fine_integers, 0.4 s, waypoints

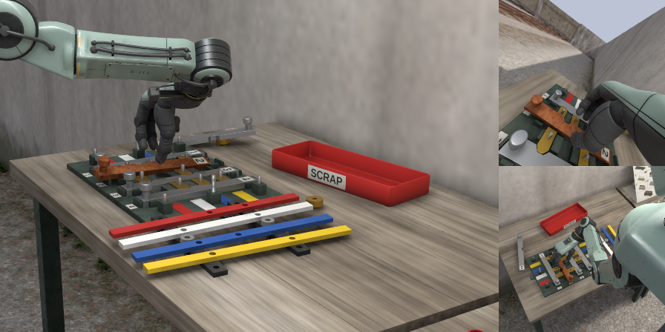R 546 -51 57, -2 24 -97, 12 96 24, 36, tips 19 29 148, 31 84 150, 8 83 149, -14 49 80. Base. Camera -262 -1365 501, 59 75 -30, 78 -62 1
54607,-5119,5717,-1778,-30788,-3746,3566,1936,2876,14843,3068,8356,14974,806,8347,14942,-1381,4863,7965,0,0,0

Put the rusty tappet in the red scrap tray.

54746,-5137,4690,-1639,-30817,-3714,3564,1952,2898,14841,3067,8404,14974,804,8355,14939,-1385,4887,7925,-7,0,0
